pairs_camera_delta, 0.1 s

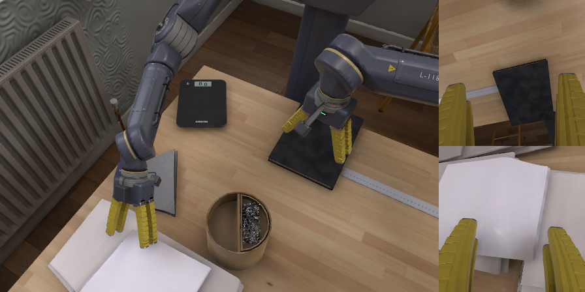R -222 232 870, -9 98 15, -86 -15 49, 90. L 224 -10 810, 0 57 82, -78 -51 36, 110. Camera 914, 0 -57 -82

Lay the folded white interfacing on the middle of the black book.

R: position x=-5 y=+15 z=+6 rotation rx=-0.1 ry=-0.3 rz=+0.6 grip=-1 | L: position x=+0 y=+0 z=+0 rotation rx=+0.0 ry=+0.0 rz=+0.0
